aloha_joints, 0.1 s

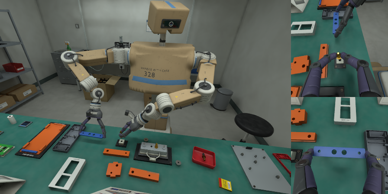R joints 92 66 -123 127 -36 -45 -139, 401 -355 59, 57 0 -82, 0 -100 0, 126, tips 0 -75 145, 0 72 145. L joints 75 -7 -91 64 -41 2 156, 391 -179 92, 0 -71 -70, -100 0 0, 6, tips 0 9 146, 0 -13 146. Torso joints 507. Base. Camera 903 9 641, -85 -10 -51, -14 99 3
[1.303, -0.118, -1.591, 1.126, -0.720, 0.040, 2.717, 0.05, 0.000, 0.009, 0.146, 0.000, -0.013, 0.146, 1.612, 1.157, -2.154, 2.214, -0.622, -0.790, -2.427, 1.00, 0.000, -0.075, 0.145, 0.000, 0.072, 0.145, 0.507, 0.000, 0.000, 0.000]

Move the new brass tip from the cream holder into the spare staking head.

[1.355, -0.074, -1.533, 1.217, -0.787, 0.024, 2.769, 0.00, 0.000, -0.006, 0.139, 0.000, 0.010, 0.135, 1.613, 1.157, -2.154, 2.215, -0.624, -0.791, -2.426, 0.92, 0.000, -0.055, 0.150, 0.000, 0.038, 0.150, 0.507, 0.000, 0.000, 0.000]
